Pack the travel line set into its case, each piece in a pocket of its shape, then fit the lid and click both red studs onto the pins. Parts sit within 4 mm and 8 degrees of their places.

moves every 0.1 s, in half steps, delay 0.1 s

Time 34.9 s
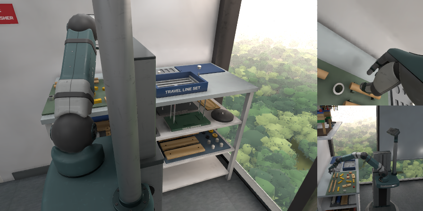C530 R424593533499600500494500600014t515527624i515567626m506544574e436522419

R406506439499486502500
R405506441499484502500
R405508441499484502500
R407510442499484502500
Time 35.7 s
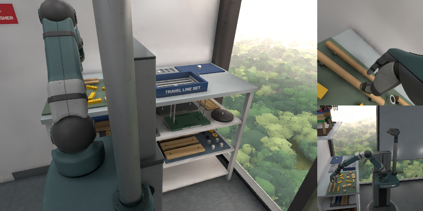C530 R386597509498600499472500596014t515527624i515567626m506544574e425512405

R488504493500498500500
hold
hold
R497516501
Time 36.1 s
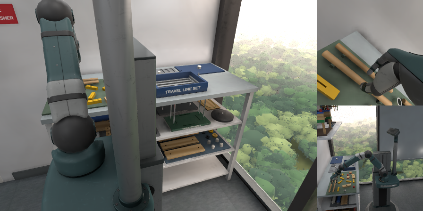C530 R383599506498600499470500595014t515527624i515567626m506544574e423511404

R497532501
R499536502
R499528502
R500516500
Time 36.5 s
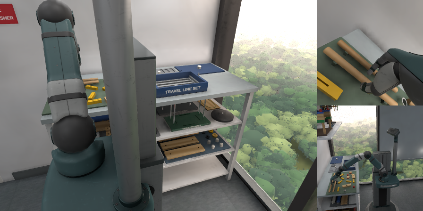C530 R382604507497600499470500595014t515527624i515567626m506544574e423513406

hold
hold
Rt501505500i501494500
hold
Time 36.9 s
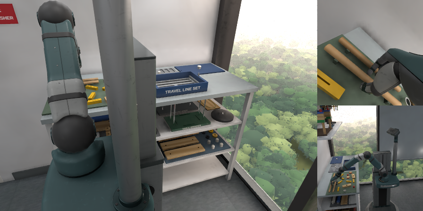C530 R382606507497600499470500595013t515527624i515567626m506544574e422514407

Rt500505500i500494500
Rt500504500i500494500
Rt500500499i500498500
Rt500504499i501494498m500500499
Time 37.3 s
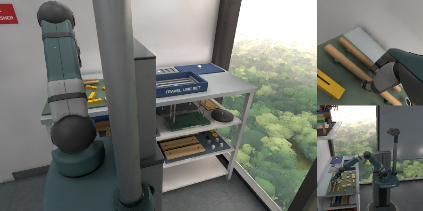C530 R382606507497600499470500595006t515531625i515561626m506544574e422514407

Rt501509497i502490496m500500497
Rt501511497i502488496
Rt501511497m500500497
Rt501511497m500500497
Ri502488496m500500497
